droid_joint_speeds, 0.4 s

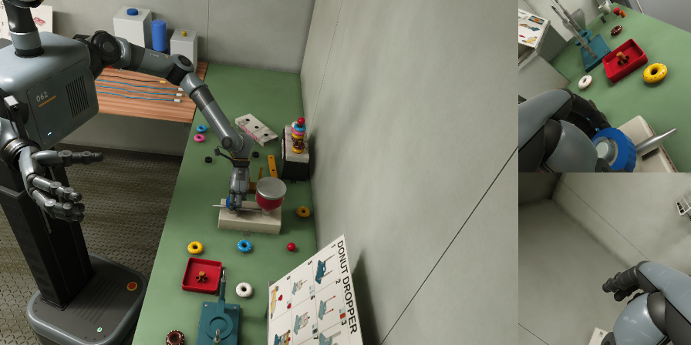R joints -15 69 49 144 -143 66 -42, 489 -323 663, 93 37 -3, 37 -93 1, 96, tips 17 -13 122, 29 106 123, 6 107 125, -18 107 121. L joints 35 60 -58 84 100 -41 -53, 561 264 103, 0 1 -100, -44 90 0, 50, tips 27 -14 123, 27 -81 125, 6 -80 124, -14 -43 56. Torso joints 833. Base. Camera 912 -717 1171, -20 73 -66, 92 36 12

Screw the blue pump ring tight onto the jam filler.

[0.01, 0.02, -0.03, -0.01, -0.01, 0.00, 0.02, 0.00, 0.000, 0.000, 0.000, 0.000, 0.000, 0.000, 0.000, 0.000, 0.000, 0.000, 0.000, 0.000, -0.03, 0.04, -0.03, 0.08, -0.12, 0.15, 0.27, 0.64, -0.010, -0.002, -0.001, 0.000, 0.000, 0.000, 0.000, 0.000, 0.000, 0.000, 0.000, 0.000, 0.000, 0.000, 0.000, 0.002]
